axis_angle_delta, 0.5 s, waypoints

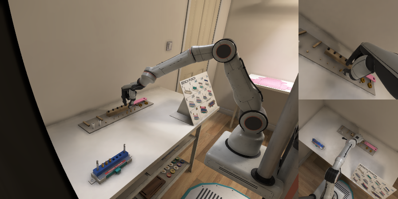R 767 160 876, 11 0 -99, 99 0 11, 5, tips 21 47 177, 23 85 178, 9 62 105, -14 57 94, -30 55 84. Base. Camera -16 913 1406, 57 -71 -41, -76 -64 7

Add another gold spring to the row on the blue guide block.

position: 0.0 0.2 -4.2; rotation: -0.07 0.04 1.00 0.5; gripper: 0.4; thumb: 0.0 0.0 0.0; index: 0.0 0.0 0.0; middle: 0.0 0.0 0.0; ring: 0.0 0.0 0.0; little: 0.0 0.1 -0.1
base: 0.0 0.0 0.0
